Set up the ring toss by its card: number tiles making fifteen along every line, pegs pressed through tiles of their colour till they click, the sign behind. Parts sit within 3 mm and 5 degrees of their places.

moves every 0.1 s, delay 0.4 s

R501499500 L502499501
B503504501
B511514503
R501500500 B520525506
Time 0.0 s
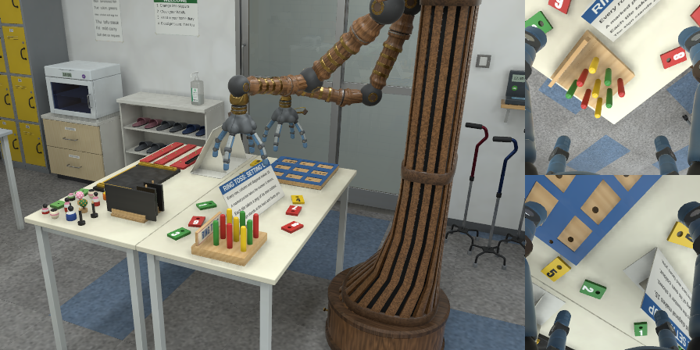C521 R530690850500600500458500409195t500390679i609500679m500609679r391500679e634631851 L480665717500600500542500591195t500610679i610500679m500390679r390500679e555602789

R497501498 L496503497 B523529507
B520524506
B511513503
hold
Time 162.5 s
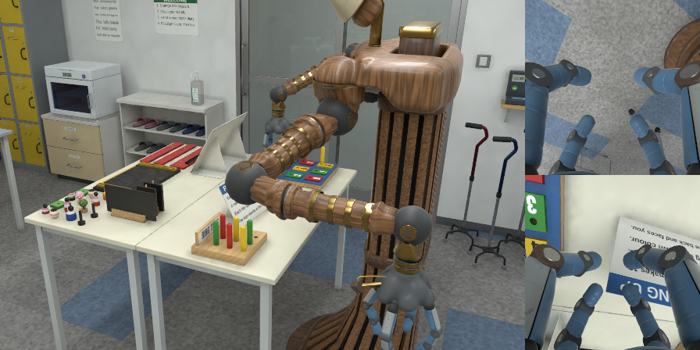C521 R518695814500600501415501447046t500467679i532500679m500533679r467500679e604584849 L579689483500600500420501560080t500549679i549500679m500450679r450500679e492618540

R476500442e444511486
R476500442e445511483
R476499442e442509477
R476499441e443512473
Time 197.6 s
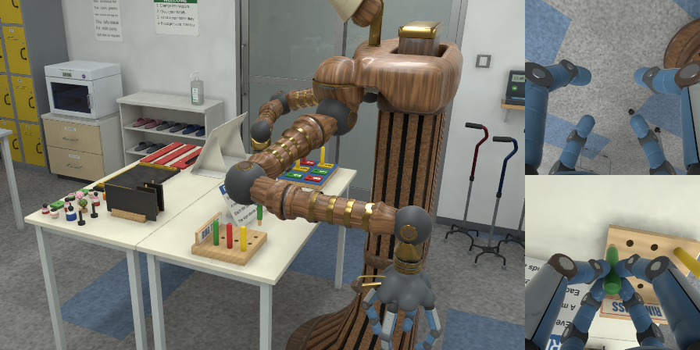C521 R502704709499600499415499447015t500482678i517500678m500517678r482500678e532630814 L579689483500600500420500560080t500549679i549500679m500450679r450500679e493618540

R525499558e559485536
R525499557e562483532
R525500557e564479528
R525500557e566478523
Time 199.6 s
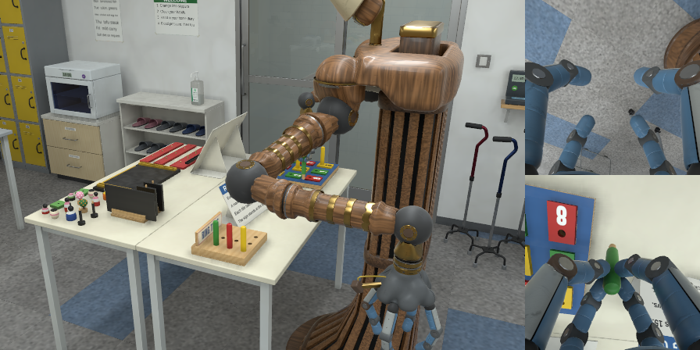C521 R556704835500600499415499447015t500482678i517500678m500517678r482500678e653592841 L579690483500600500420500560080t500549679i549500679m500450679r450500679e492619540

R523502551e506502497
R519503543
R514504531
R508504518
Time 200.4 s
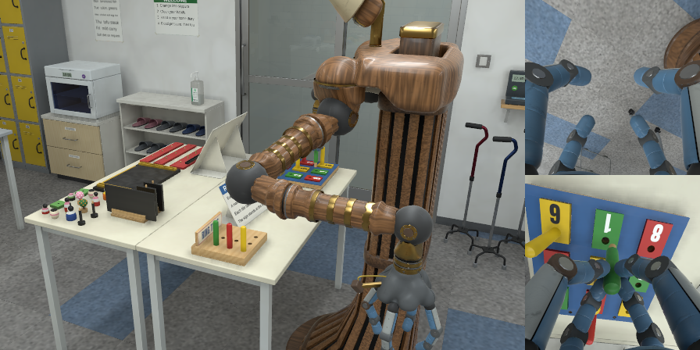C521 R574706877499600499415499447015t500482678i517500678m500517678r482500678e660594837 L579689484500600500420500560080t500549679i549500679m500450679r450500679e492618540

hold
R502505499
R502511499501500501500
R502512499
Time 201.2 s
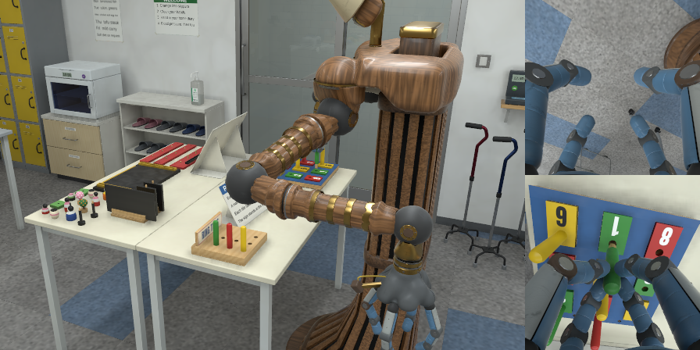C521 R575710878499600500415499447015t500482678i517500678m500517678r482500678e661597837 L579689483500600500420500560080t500549679i549500679m500450679r450500679e492618540

hold
hold
R501504499
R500508499
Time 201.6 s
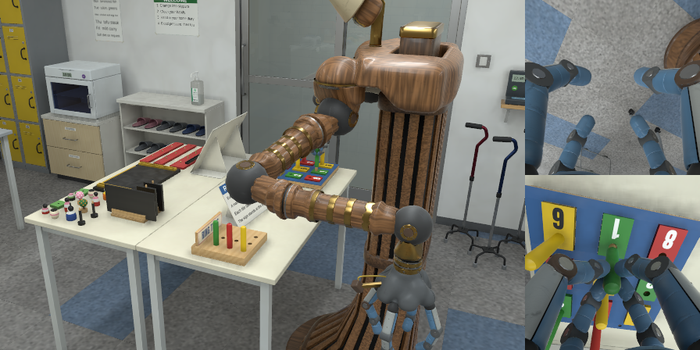C521 R575713878499600501415499447015t500482678i517500678m500517678r482500678e660598837 L579689483500600500420500560080t500549679i549500679m500450679r450500679e492618540

R500511500
R501513500
R501513500
R502513500
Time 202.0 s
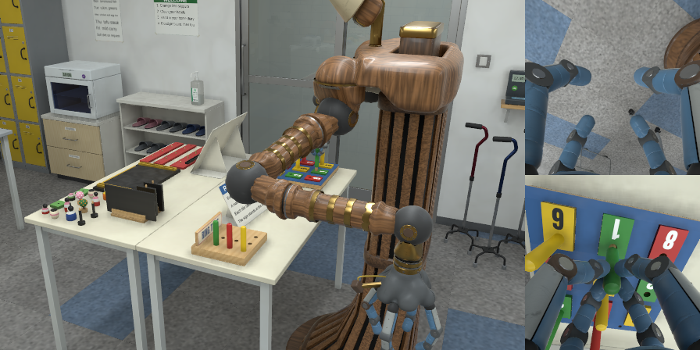C521 R575714878499600501415499447015t500482678i517500678m500517678r482500678e660599837 L579689483500600500420500560080t500549679i549500679m500450679r450500679e492618540

R501512500
R501509500
hold
Ri471500480m500471480
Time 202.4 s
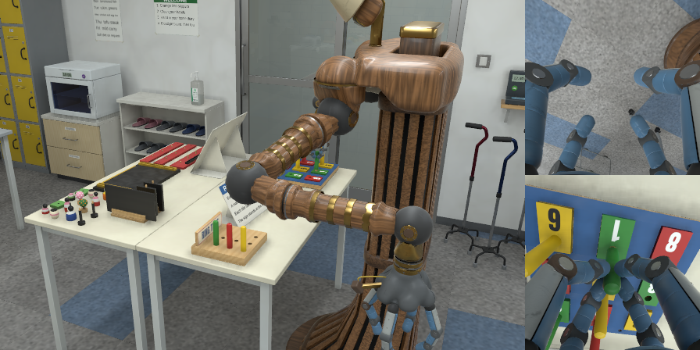C521 R575718878499600501415500447015t500482678i517500678m500517678r482500678e660602837 L579690483500600500420500560080t500549679i549500679m500450679r450500679e492618540

hold
hold
R502503500
R502498500
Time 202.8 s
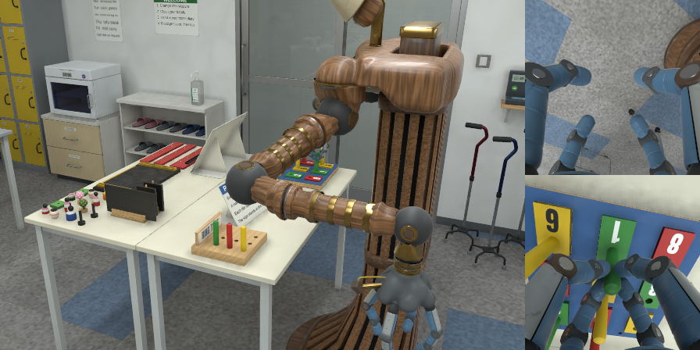C521 R575719878499600501415500447015t500482678i517500678m500517677r482500678e659602837 L579690483500600500420500560080t500549679i549500679m500450679r450500679e492618540

R501498500
hold
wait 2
R501499500t500511494i484500491m500485491r516500491
R501500500t500501500i499500500m500499500r501500500
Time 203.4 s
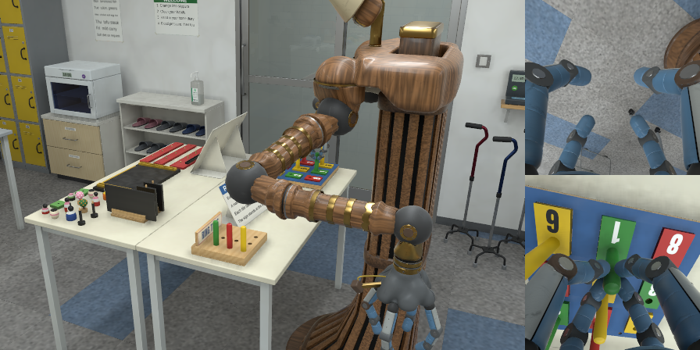C521 R575719878499600501415499447015t500482678i517500678m500517677r482500678e660602837 L579689484500600500420500560080t500549679i549500679m500450679r450500679e492618540

Rt500499500i501500500m500501500r499500500
Rt500498500i501500500m500501500r499500500
Rt500498499i501500499m500501499r499500499
R501499500t500498499i502500499m500502499r498500499
R501492500t500492500i511500500m500510500r491500500e500492500
R500484498t500489501i513500501m500513501r488500501e501486500
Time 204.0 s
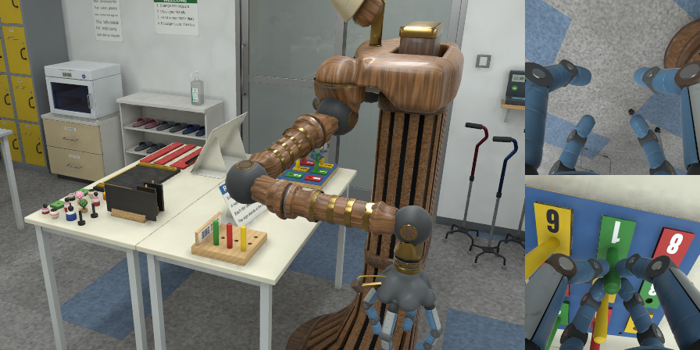C521 R575719878499600501415499447019t500480679i519500679m500519678r480500679e660602837 L579689483500600500420500560080t500549679i549500679m500450679r450500679e492618540

R498474493m500510501r490500501
R495469485
R489474472
R483487459499500500500t500499500e495488502
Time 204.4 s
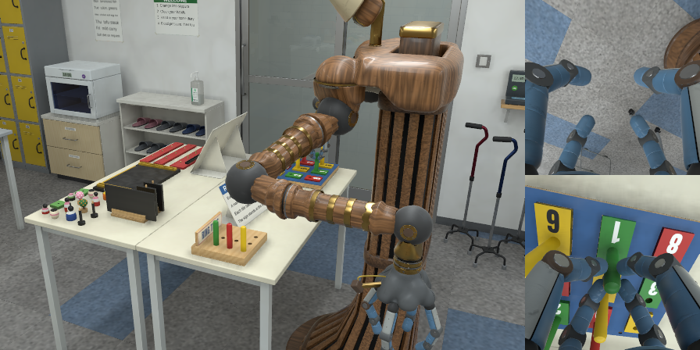C521 R575716878499600501415499447031t500474678i525500678m500525678r475500678e660599837 L579689484500600500420500560080t500549679i549500679m500450679r450500679e492618540

R479495449499500499500e490492505
R477499443e488499506
R476501440e485503507
R476499440e480504509
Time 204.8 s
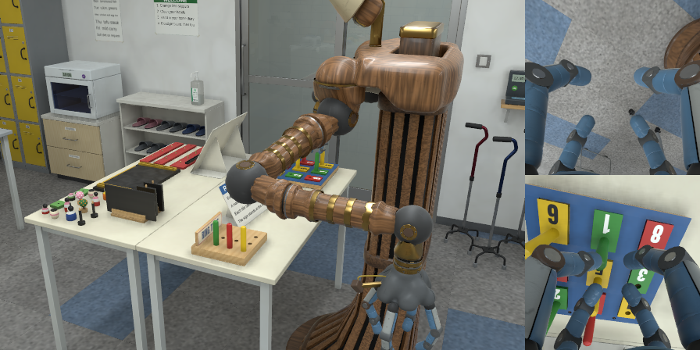C521 R571706869499600501415499447045t500468679i533500679m500532678r467500679e661592837 L579689483500600500420500560080t500549679i549500679m500450679r450500679e492618540

R475499440e475507511
R475500440e470511512
R476501440e467514513
R476500441e462514513
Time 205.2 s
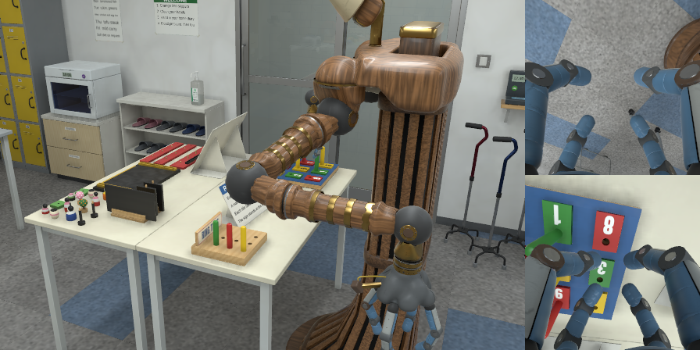C521 R560705844500600501415500447046t500467679i533500679m500532678r467500679e654592840 L579690483500600500420500560080t500549679i549500679m500450679r450500679e492619540

R476500441e455516512
R476500440
R476499440
R476500441
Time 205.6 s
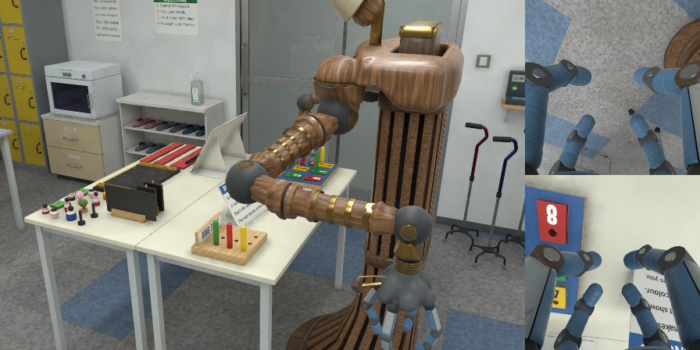C521 R549705817500600501415500447046t500467679i533500679m500532678r467500679e639597846 L579689483500600500420500560080t500549679i549500679m500450679r450500679e492618540

R477500441
R477500441e432523496
R476500441e428522490
R476499440e427523484
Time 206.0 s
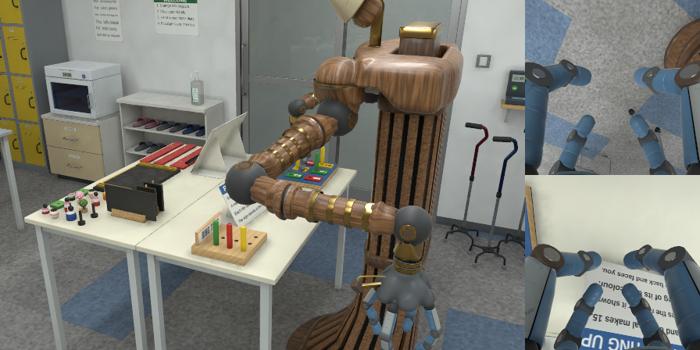C521 R537705791500600501415500448046t500467679i533500679m500532679r467500679e615607850 L579689483500600500420501560080t500549679i549500679m500450679r450500679e492618540

R476500440e428524478
R476500441e430523472
R476499441e432521466
R477499441e435517462
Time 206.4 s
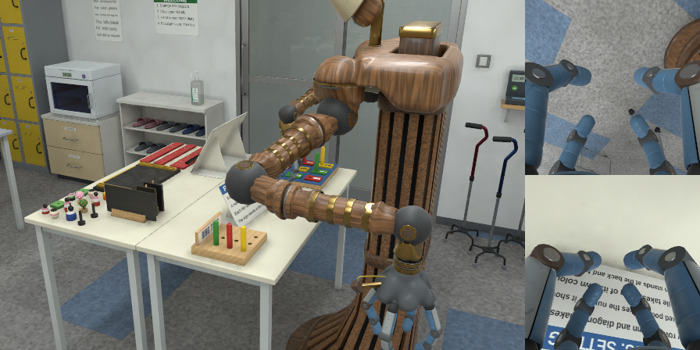C521 R526705764500600501415500447046t500467679i533500679m500532678r467500679e583618845 L579690483500600500420500560080t500549679i549500679m500450679r450500679e492618540

R477500441e439514458
R477500441e444513454
R477500442e449511452
R476500442e453510449
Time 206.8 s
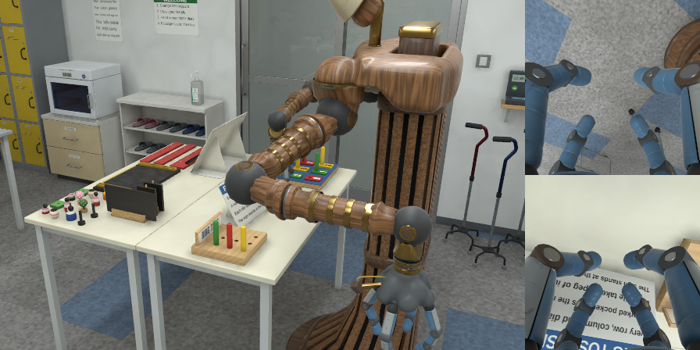C521 R515705738500600501415501447046t500467679i533500679m500532679r467500679e551626831 L579690483500600500420501560080t500549679i549500679m500450679r450500679e492618540

R476499441e457507447
R476499441e461504445
R476499441e466504444
R476499443e471502445
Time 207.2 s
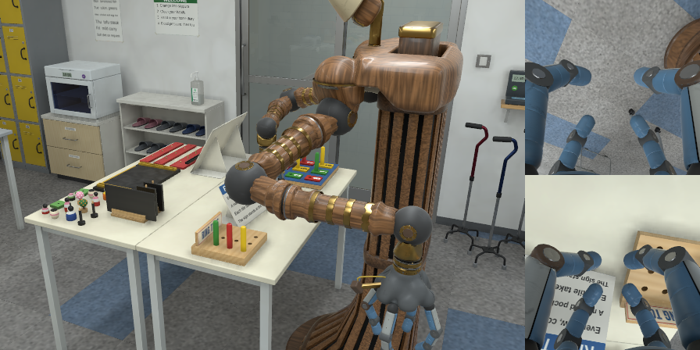C521 R505705715501600501415501447046t500467679i533500679m500532679r467500679e533630815 L579690483500600500420501560080t500549679i549500679m500450679r450500679e492618540

R479499448e476500449
R482499456e482499457
R487499470e489499470
R492499483e494499482
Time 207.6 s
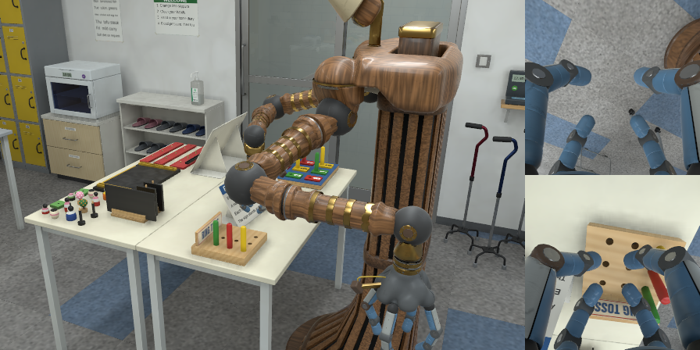C521 R492705685501600501415501447046t500467679i533500679m500532678r467500679e511633783 L579690483500600500420501560080t500549679i549500679m500450679r450500679e492618540

R496499494
hold
hold
hold
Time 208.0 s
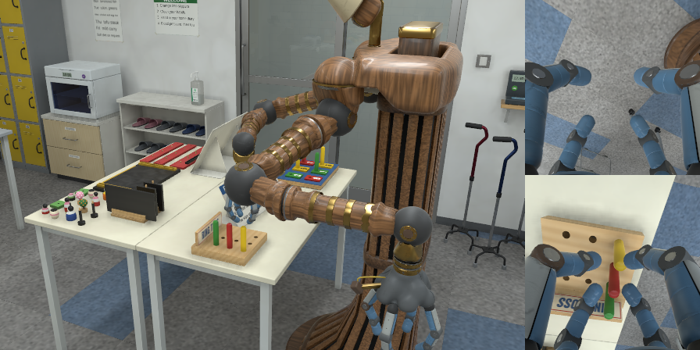C521 R485705667501600501415501447046t500467679i533500679m500532679r467500679e505632769 L579690483500600500420500560080t500549679i549500679m500450679r450500679e492618540

R501499500
hold
R502506500t500505500i495500500m500496500r505500500
R502518501
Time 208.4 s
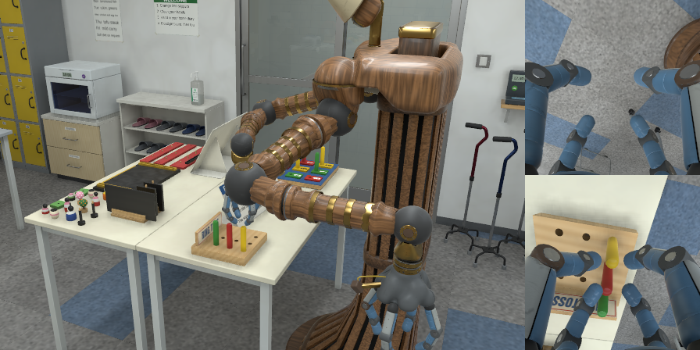C521 R484705667500600500415500447046t500467679i533500679m500532679r467500679e505632769 L579689483500600500420500560080t500549679i549500679m500450679r450500679e492618540

R501526501t500505500i494500500m500496500r505500500
R501526501t500505500i494500500m500496500r505500500e504512497
R502521501t500505500i494500500m500496500r505500500e503509497
R501513500t500505500i494500500m500495500r506500500e502506498
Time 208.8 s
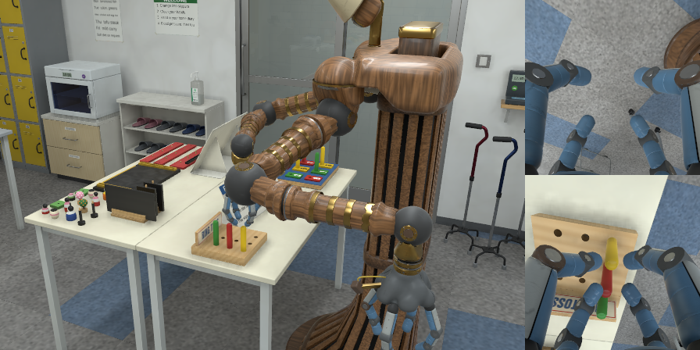C521 R484709666500600500415500447039t500471679i529500679m500530679r470500679e506634769 L579690483500600500420500560080t500549679i549500679m500450679r450500679e493618540

R502506500t500505500i494500500m500495500r506500500e500502498
Rt500505500i494500499m500495500r506500499
R501499501t500505500i494500499m500495500r506500499
Rt500505500i499499500m500495500r501500500
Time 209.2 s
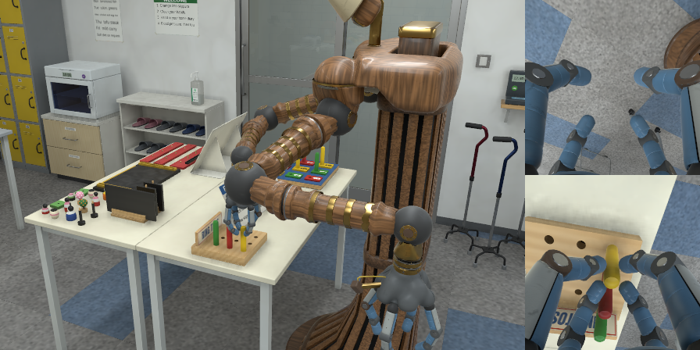C521 R484718667500600500415500447029t500477679i523500679m500525679r476500679e508639768 L579690483500600500420500560080t500549679i549500679m500450679r450500679e493618540

Rt500500499m500498500
Rt500508495i487499493m500488494r513500493
Rt500516490i475500485m500477486r525500485
Rt500522486i468501478m500470479r532500478
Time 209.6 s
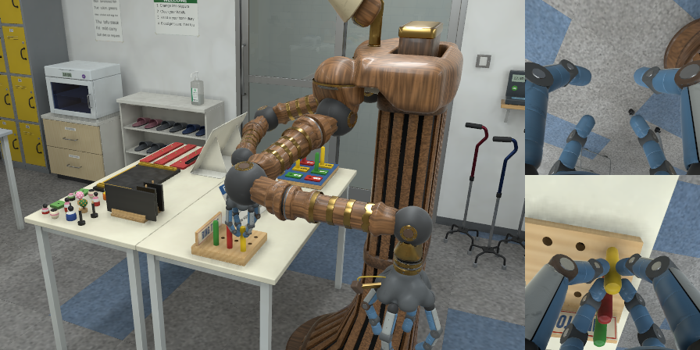C521 R484719667500600500415500447019t500482680i519501680m500520679r480500680e508638768 L579690483500600500420500560080t500549679i549500679m500450679r450500679e492618540

Rt500521487r531500479
hold
R501495500
R501488500
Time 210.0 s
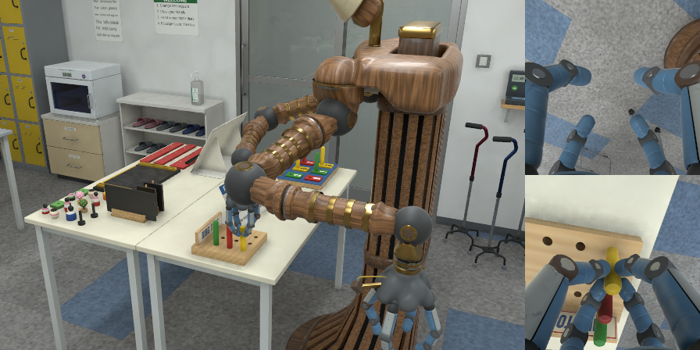C521 R484719667500600500415500447016t500483678i517500679m500518678r482500678e508638768 L579690483500600500420500560080t500549679i549500679m500450679r450500679e492618540

R502477501
R502466504
R503459511e496480510
R504457523e499477520
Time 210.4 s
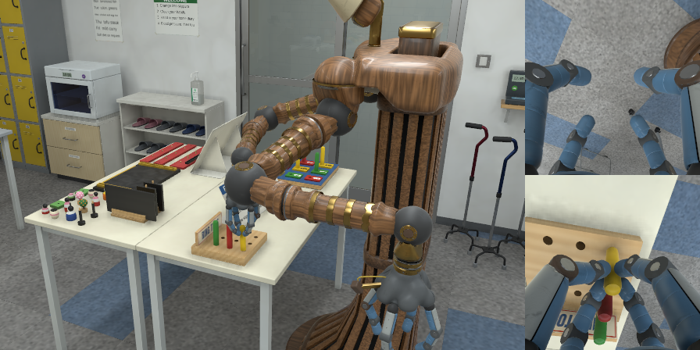C521 R484716666500600500415500447015t500483678i517500678m500518678r482500678e507638768 L579690483500600500420500560080t500549679i549500679m500450679r450500679e492618540

R506457537e505478533
R508457551500500499500e512479545
R509457560e519479553
R510457564e524478554
